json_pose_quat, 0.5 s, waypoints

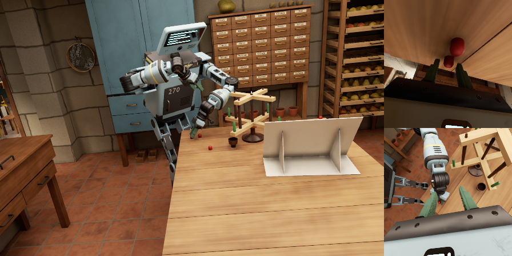R 513 -122 1151, -10 62 -77, 99 16 1, 53. L 402 -128 825, -26 -50 -83, 89 -46 0, 40. Base. Camera 1912 -1076 1567, -79 50 -36, 57 82 -11
{"right": {"position": [0.513, -0.122, 1.151], "rotation": [0.255, -0.608, -0.719, -0.219], "gripper": 0.053}, "left": {"position": [0.402, -0.128, 0.825], "rotation": [0.152, 0.817, 0.495, -0.253], "gripper": 0.040}, "base": [0.000, 0.000, 0.000]}

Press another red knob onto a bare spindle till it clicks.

{"right": {"position": [0.509, -0.120, 1.140], "rotation": [0.243, -0.600, -0.732, -0.212], "gripper": 0.050}, "left": {"position": [0.402, -0.128, 0.830], "gripper": 0.000}}
